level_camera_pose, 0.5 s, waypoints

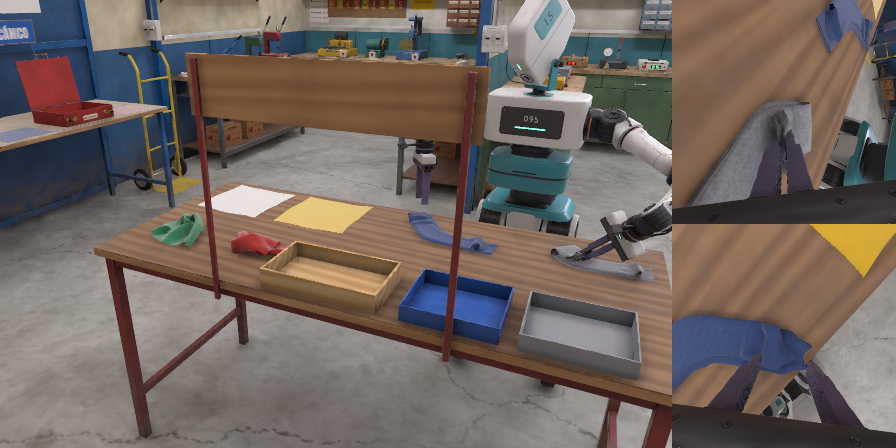R 306 651 1777, 0 100 -6, -10 6 99, 67. L 738 694 1406, -32 71 63, -33 -70 63, 7. Base. Camera 1523, 0 39 92, 100 0 0
R577663694500600494490506599067 L684674601468571563467430563007 B500500500

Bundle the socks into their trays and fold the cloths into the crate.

L685672601468571563467429563026
